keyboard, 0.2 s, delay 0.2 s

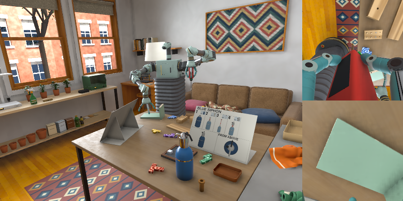R -80 642 1985, 5 100 0, 94 -5 -33, 142, tips 0 -96 138, 83 48 138, -83 48 138. L 367 286 1878, 1 100 -3, -18 -2 -98, 39, tips 0 24 145, 21 -19 145, -28 -6 145. Base. Camera 705, -2 26 97, 100 7 0

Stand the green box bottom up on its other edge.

L> x15
